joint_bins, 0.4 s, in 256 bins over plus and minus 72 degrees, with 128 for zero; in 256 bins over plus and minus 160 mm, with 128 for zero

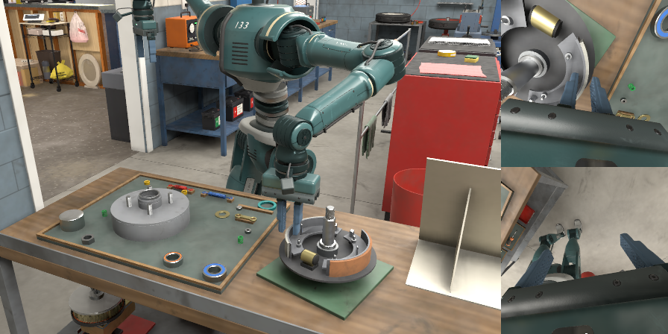R joints -4 123 21 131 -55 80 -135, 302 -286 1188, 0 0 -100, 0 -100 0, 110. L joints 75 97 -95 92 -89 69 31, 311 588 953, 1 1 -100, 59 -80 0, 21. Torso joints 487. Base. Camera 810 1270 1444, -47 -79 -39, -86 51 0

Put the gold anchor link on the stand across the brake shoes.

128 128 128 128 128 128 128 255 128 131 133 143 125 132 110 38 128 128 128 128
